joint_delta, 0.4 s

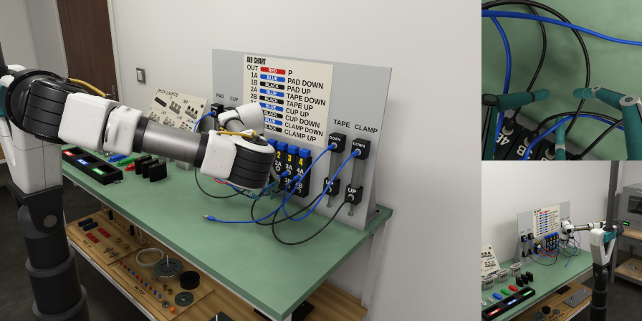R joints 67 47 -79 105 61 -85 -34, 627 -245 88, 21 -7 -97, -2 100 -7, 43, tips 0 -26 199, 23 13 200, -28 13 200. Torso joints 495. Base. Camera -223 -933 668, 67 63 -38, 69 -72 1

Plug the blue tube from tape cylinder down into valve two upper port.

R542489524499541451491493t500500501i500500500m514502498 B500500500
